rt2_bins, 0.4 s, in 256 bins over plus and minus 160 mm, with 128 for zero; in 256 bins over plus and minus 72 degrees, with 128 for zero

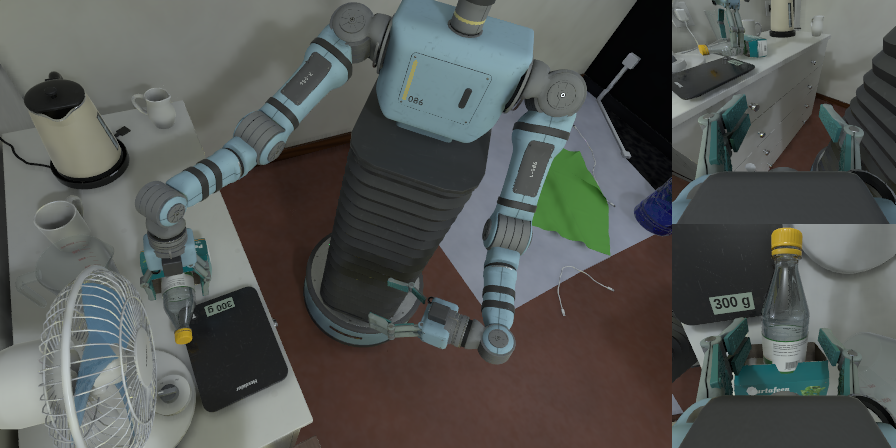R 565 -371 921, 20 3 -98, 61 -79 10, 87. L 432 36 921, -15 -95 -27, -99 16 -1, 90. Camera 815 -41 1684, -57 -9 -82, -32 94 12

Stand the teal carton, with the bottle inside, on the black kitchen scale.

0 132 128 111 128 128 128 69 128 128 128 128 128 128 65
